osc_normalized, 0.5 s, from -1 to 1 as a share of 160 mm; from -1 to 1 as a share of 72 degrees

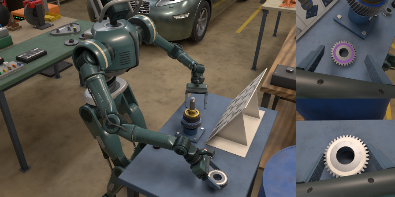R 708 -274 839, 70 20 -69, 28 -96 0, 87. L 442 132 863, 27 -63 -72, -92 -39 0, 88. Base. Camera 894 -1123 1756, -43 72 -54, 86 51 -1

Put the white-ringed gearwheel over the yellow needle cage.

[-0.292, 0.295, 0.534, -0.001, -0.002, 0.171, -0.39, 0.000, 0.000, 0.000, 0.000, 0.000, 0.000, -0.59, 0.000, 0.000, 0.000]
